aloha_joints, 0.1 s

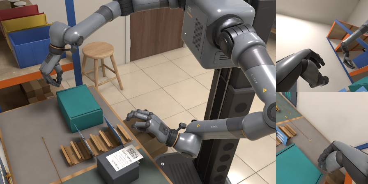R joints 71 35 -69 72 70 -64 26, 688 -64 978, -22 -11 -97, 86 44 -25, 0, tips 16 43 122, 24 54 125, 6 51 125, -13 51 121. L joints -12 79 -53 125 66 66 -16, 415 235 978, 81 -51 -28, -33 -2 -94, 36, tips 16 -20 124, 26 -73 125, 6 -73 124, -13 -40 66. Torso joints 725. Base. Camera 567 981 1677, -18 -78 -60, -98 20 3
[-0.208, 1.380, -0.924, 2.179, 1.156, 1.158, -0.276, 0.38, 0.016, -0.020, 0.124, 0.026, -0.073, 0.125, 0.006, -0.073, 0.124, -0.013, -0.040, 0.066, 1.232, 0.615, -1.205, 1.264, 1.214, -1.113, 0.446, 0.00, 0.016, 0.043, 0.122, 0.024, 0.054, 0.125, 0.006, 0.051, 0.125, -0.013, 0.051, 0.121, 0.725, 0.000, 0.000, 0.000]

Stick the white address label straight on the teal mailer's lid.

[-0.315, 1.421, -0.899, 2.271, 1.275, 1.243, -0.402, 0.38, 0.016, -0.020, 0.124, 0.026, -0.073, 0.125, 0.006, -0.073, 0.124, -0.013, -0.040, 0.066, 1.233, 0.616, -1.205, 1.265, 1.213, -1.113, 0.446, 0.00, 0.016, 0.045, 0.122, 0.024, 0.052, 0.124, 0.006, 0.051, 0.125, -0.013, 0.051, 0.121, 0.724, 0.000, 0.000, 0.000]
